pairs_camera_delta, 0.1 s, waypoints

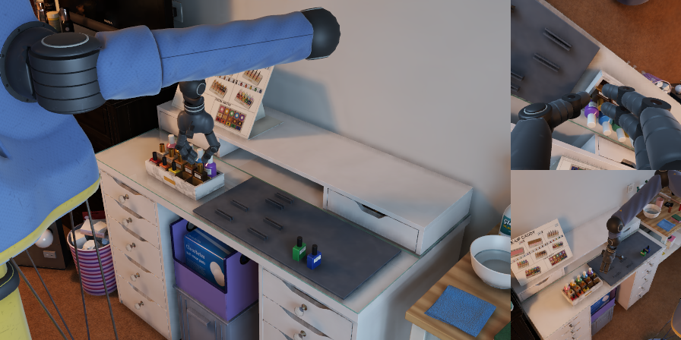R -178 -43 1936, 1 76 65, -98 -13 17, 16, tips 0 -20 177, 15 18 178, -15 19 178. Base. Camera 1136, -1 -86 -51

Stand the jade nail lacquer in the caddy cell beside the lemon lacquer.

position x=+104 y=+56 z=-87 rotation rx=-0.6 ry=-19.3 rz=-11.5 grip=-1 thumb thumb_x=+0 thumb_y=+1 thumb_z=+0 index index_x=+0 index_y=-1 index_z=+0 middle middle_x=+0 middle_y=+0 middle_z=+0 | base forward=+0 left=+0 turn_left=+0.0
